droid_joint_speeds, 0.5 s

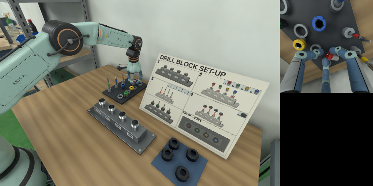R joints 2 46 54 1 71 -32, 633 -25 35, 0 0 -100, 87 50 0, 23, tips 0 -17 145, 18 8 146, -19 9 146. Torso joints 226. Base. Camera 107 -513 481, 62 51 -59, 65 -76 1

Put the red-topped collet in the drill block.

[-0.01, -0.01, 0.02, -0.01, 0.00, 0.38, 0.95, 0.000, 0.000, 0.000, 0.000, 0.000, 0.000, 0.000, 0.000, 0.000, 0.000, 0.000, 0.000, 0.000]
